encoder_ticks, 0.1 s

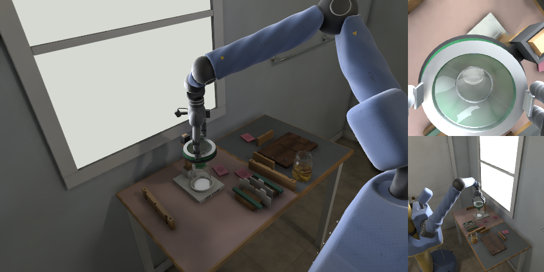R joints 142 4 -127 96 -52 46 -141, 735 93 244, 4 0 -100, 78 -62 3, 127, tips 0 -78 177, 15 71 178, -15 72 178. Torso joints 462. Base. Camera -103 580 880, 72 -44 -53, -56 -83 -7
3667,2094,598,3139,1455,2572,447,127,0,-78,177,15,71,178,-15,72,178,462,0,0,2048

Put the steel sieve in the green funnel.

3661,2096,599,3145,1458,2563,452,112,0,-66,179,15,62,179,-15,62,179,462,0,0,2048
